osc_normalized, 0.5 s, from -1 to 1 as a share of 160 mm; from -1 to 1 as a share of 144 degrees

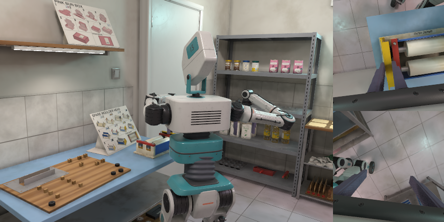R 220 -439 172, 0 0 -100, 0 -100 0, 128. L 562 -34 106, -2 2 -100, -57 82 3, 20. Base. Camera -1252 620 635, 93 -32 -19, -32 -95 3

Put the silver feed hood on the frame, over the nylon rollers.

[0.000, 0.000, 0.000, 0.000, 0.000, 0.000, -1.00, 0.000, 0.000, 0.002, 0.000, 0.000, 0.000, 0.15, 0.000, 0.000, 0.000]
